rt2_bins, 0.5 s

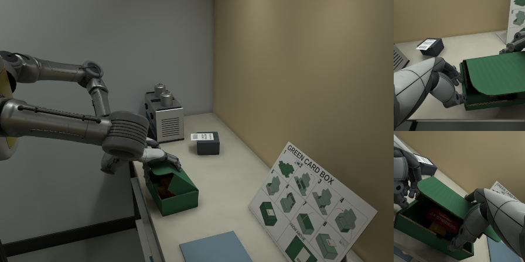R 592 -51 946, 23 2 -97, 97 8 23, 104, tips 9 -9 133, 25 117 133, 7 118 134, -11 116 130. L 585 85 909, 4 -42 -90, -95 -30 10, 30, tips 15 -29 133, 25 -75 135, 7 -75 135, -12 -76 132. Base. Camera 376 -1119 1651, 29 85 -43, 95 -32 -1

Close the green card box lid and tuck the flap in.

0 138 129 123 127 138 129 10 128 128 128 129 128 127 128 127 128 128 129 128 128 128 128 128 128 128 173 128 129 129 128 128 128 128 128 128 128 128 128 128 128 128
